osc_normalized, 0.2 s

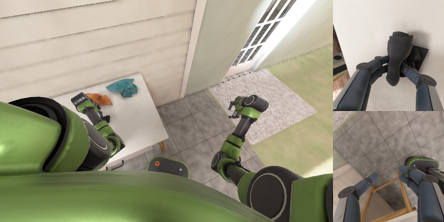R 561 -348 947, 0 0 -100, -99 -15 0, 45, tips 0 -32 145, 12 31 147, -12 31 147. L 319 584 856, -39 -21 -90, 80 41 -44, 11, tips 0 26 145, 12 -3 147, -12 -2 146. Base. Camera 97 15 1645, 47 11 -88, 22 -97 0

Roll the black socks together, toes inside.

[0.000, 0.000, 0.000, 0.000, 0.000, 0.000, 0.28, 0.000, 0.000, 0.000, 0.000, 0.000, 0.000, 0.000, 0.000, 0.000, 0.053, 0.036, 0.000, -0.085, 0.163, 0.015, 1.00, 0.000, 0.000, 0.000, 0.000, 0.000, 0.000, 0.000, 0.000, 0.000, 0.000, 0.000, 0.000]
